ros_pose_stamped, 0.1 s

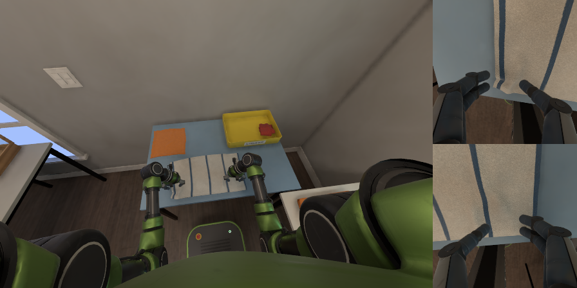R 398 -161 845, 0 -3 -100, 0 -100 3, 49, tips 0 -34 146, 12 32 147, -12 32 147. L 404 200 852, 0 11 -99, 0 -99 -11, 50, tips 0 33 145, 12 -33 147, -12 -33 147. Base. Head -8 56. Camera 103 -10 1698, 55 -8 -83, -14 -99 0
right_pose: {position: {x: 0.3980, y: -0.1607, z: 0.8446}, orientation: {x: 1.000, y: 0.001, z: -0.001, w: 0.015}}
right_gripper: {position: 0.0495}
right_thumb: {thumb_x: 0.0000, thumb_y: -0.0342, thumb_z: 0.1458}
right_index: {index_x: 0.0115, index_y: 0.0324, index_z: 0.1467}
right_middle: {middle_x: -0.0115, middle_y: 0.0324, middle_z: 0.1466}
left_pose: {position: {x: 0.4043, y: 0.1997, z: 0.8519}, orientation: {x: -0.998, y: 0.000, z: -0.002, w: 0.058}}
left_gripper: {position: 0.0495}
left_thumb: {thumb_x: 0.0000, thumb_y: 0.0335, thumb_z: 0.1451}
left_index: {index_x: 0.0115, index_y: -0.0332, index_z: 0.1465}
left_middle: {middle_x: -0.0115, middle_y: -0.0332, middle_z: 0.1467}
base: {forward: 0.0000, left: 0.0000, turn_left: 0.000}
head: {pan: -0.138, tilt: 0.978}

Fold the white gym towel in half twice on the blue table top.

right_pose: {position: {x: 0.3932, y: -0.1276, z: 0.8411}, orientation: {x: 1.000, y: 0.000, z: -0.001, w: 0.014}}
right_gripper: {position: 0.0437}
right_thumb: {thumb_x: 0.0000, thumb_y: -0.0302, thumb_z: 0.1448}
right_index: {index_x: 0.0115, index_y: 0.0294, index_z: 0.1457}
right_middle: {middle_x: -0.0115, middle_y: 0.0304, middle_z: 0.1465}
left_pose: {position: {x: 0.4437, y: 0.1578, z: 0.8464}, orientation: {x: -0.999, y: 0.000, z: -0.005, w: 0.044}}
left_gripper: {position: 0.0451}
left_thumb: {thumb_x: 0.0000, thumb_y: 0.0315, thumb_z: 0.1451}
left_index: {index_x: 0.0115, index_y: -0.0312, index_z: 0.1465}
left_middle: {middle_x: -0.0115, middle_y: -0.0312, middle_z: 0.1467}
base: {forward: 0.0001, left: 0.0000, turn_left: 0.000}
